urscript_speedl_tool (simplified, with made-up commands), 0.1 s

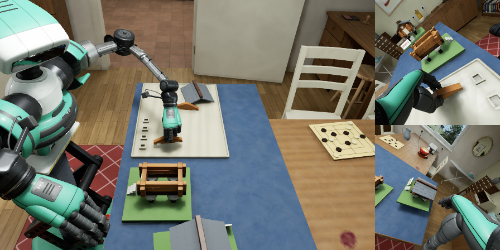R -204 514 309, 0 100 0, 99 0 -13, 96, tips 15 -12 123, 21 106 124, 4 106 125, -13 107 122, -28 104 102. L -61 855 926, 0 100 0, -12 0 99, 11, tips 15 -34 124, 24 -59 125, 6 -60 125, -10 -40 61, -21 -40 55. Base. Camera 915, 2 64 76, 100 -3 0

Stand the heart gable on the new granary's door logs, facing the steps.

right: speedl(in_tool([0.000, 0.000, 0.000, 0.00, 0.00, 0.00]), a=5)
right: rq_move(0)
right: set_thumb([0.000, 0.000, 0.000])
right: set_index([0.000, 0.000, 0.000])
right: set_middle([0.000, 0.000, 0.000])
right: set_ring([0.000, 0.000, 0.000])
right: set_little([0.000, 0.000, 0.000])
left: speedl(in_tool([0.006, -0.014, -0.055, 0.00, 0.00, 0.09]), a=5)
left: rq_move(255)
left: set_thumb([0.000, 0.000, 0.000])
left: set_index([0.000, 0.000, 0.000])
left: set_middle([0.000, 0.000, 0.000])
left: set_ring([0.000, 0.000, 0.000])
left: set_little([0.000, 0.000, 0.000])
set_base([0.000, 0.000, 0.00])
